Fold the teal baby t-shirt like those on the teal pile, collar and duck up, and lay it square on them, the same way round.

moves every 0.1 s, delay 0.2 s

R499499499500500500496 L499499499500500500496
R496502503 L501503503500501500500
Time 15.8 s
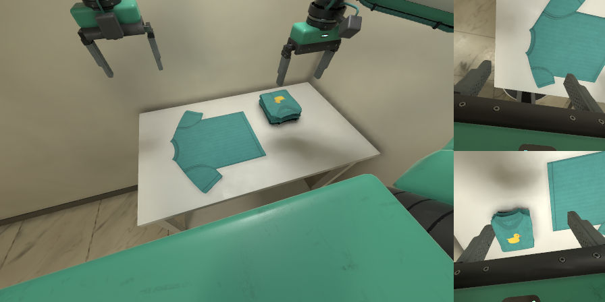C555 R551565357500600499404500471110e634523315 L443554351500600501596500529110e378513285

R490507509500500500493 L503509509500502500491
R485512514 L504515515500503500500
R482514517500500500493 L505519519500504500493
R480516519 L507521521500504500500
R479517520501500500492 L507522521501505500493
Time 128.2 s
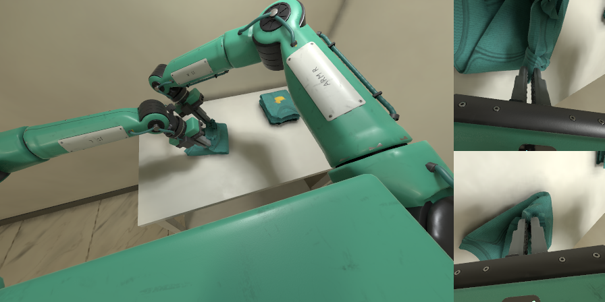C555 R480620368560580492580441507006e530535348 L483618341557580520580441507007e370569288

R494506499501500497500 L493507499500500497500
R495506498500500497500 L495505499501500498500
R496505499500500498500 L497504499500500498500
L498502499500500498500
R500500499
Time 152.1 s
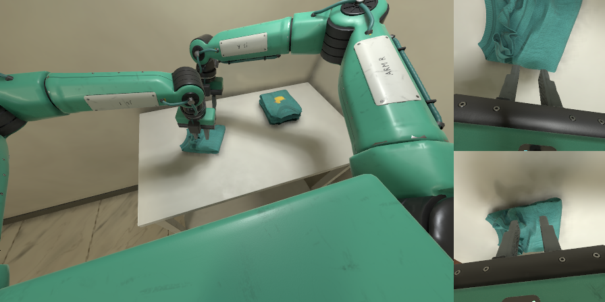C555 R482612375499598483600500492030e568533352 L479610344502599513600500492029e391545305

R492501497499500501537 L492503500502500500517
R489502496 L488504500
R487502495499500500523 L487504501501500500506
R487502495 L486505502502500500500
R487503495 L486506501
R488505495499500500500 L487507501502500500500
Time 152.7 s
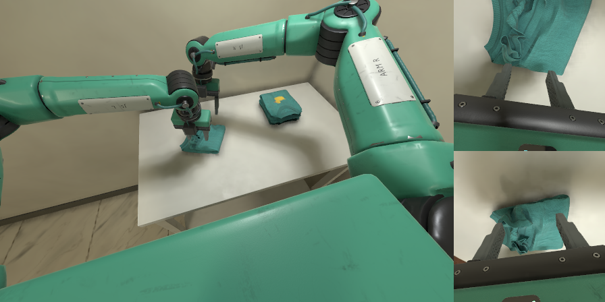C555 R478613374498598481600500492080e564535353 L474612345502599515600500492052e388546303

R489507495 L489508502502500500500
R491509495 L492510501502500500500e494502496
R494510496499500500500e490506501 L494511501e496504497
R497511496 L497511501502500500500
R498512496 L499511501
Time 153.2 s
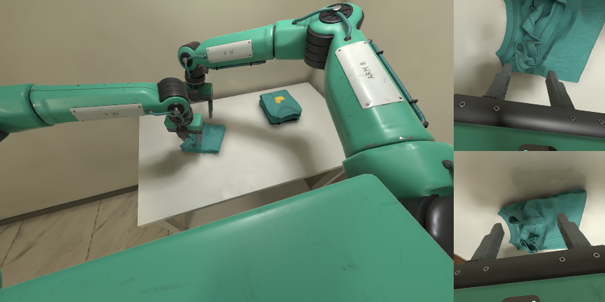C555 R472616372498598480600500492080e559537353 L468616346502598519600500492052e383548300

R499512496499500501500 L500511500502500500500
R500510497 L502509500
R501509498 L502508500502500500500
R501508498 L502507500
R500504498 L501504500
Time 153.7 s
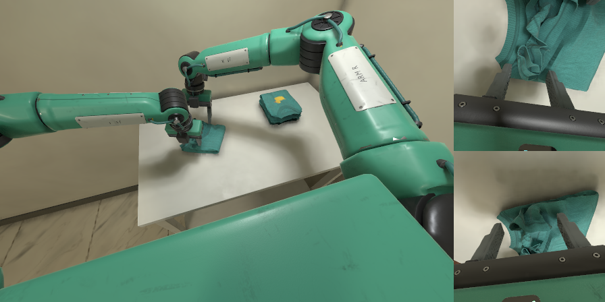C555 R471623371498598478600501491080e557540354 L467623347502598521600500492052e382551300

hold
hold
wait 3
R501499500
hold
hold
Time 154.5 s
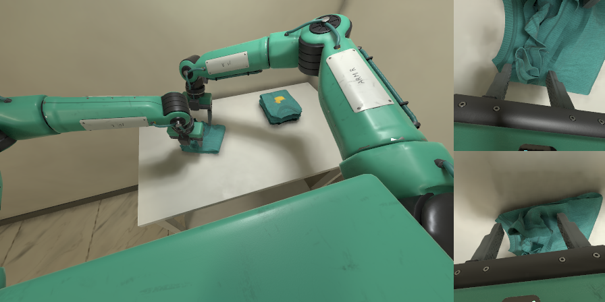C555 R471625370498598478600501491080e557542354 L468625347502597522600500492052e383552300

hold
R500499499499499500486 L500499499500500500491
R500499499499499499473 L500499499500500500483
L500498499
hold
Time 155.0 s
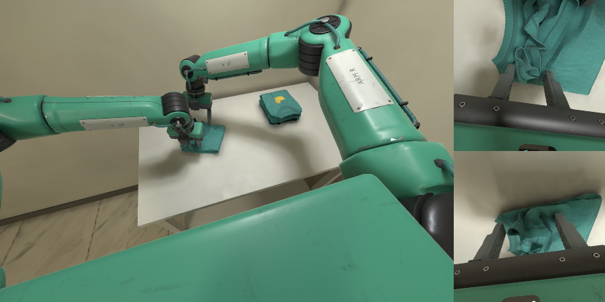C555 R471625370498597477600500492064e557542354 L468625347502597522600500492035e383552300

hold
R501499499
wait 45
R500499499500500500490 L500499499501499500490
R500499499500500500490
R500499499500500500490 L500498499500500500500
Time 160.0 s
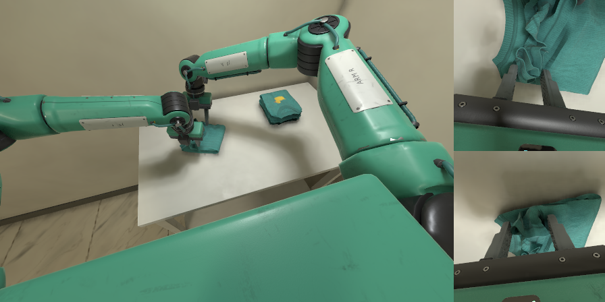C555 R471625370499597477600500492053e556542354 L468624347502597522600500492034e383552300

hold
hold
R501499499
R501499499500500500490 L500499499500500500491
hold
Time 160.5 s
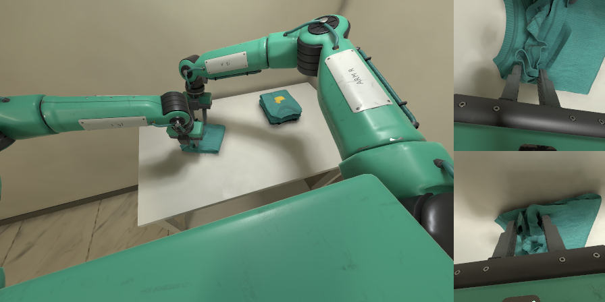C555 R471625370499597477600500492038e556542354 L468624347502597523600500492025e383552300

R500499499500500500497
hold
R500499499500500500490 L501499499500500500493
R500498499500500500490 L501498499
R500498499500500500497
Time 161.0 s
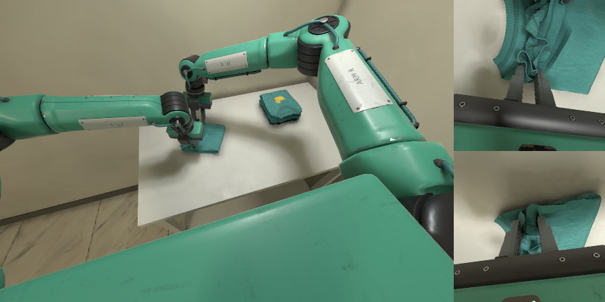C555 R471625370499597477600500492025e556542354 L468624347502597523600500492016e382552300

hold
R501499499500500500494 L500499499500500500495
R501499499500500500494
hold
hold
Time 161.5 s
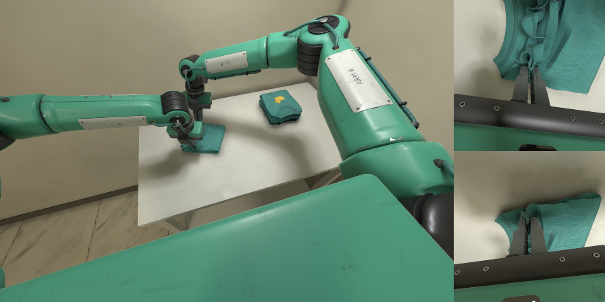C555 R471625370499597477600499492005e556542354 L468624347502597522600500492005e383552300

hold
R500499499500500500490
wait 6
R502497499501500500500 L502496499
R504494499502500501500 L504493499
R505492499 L506491499
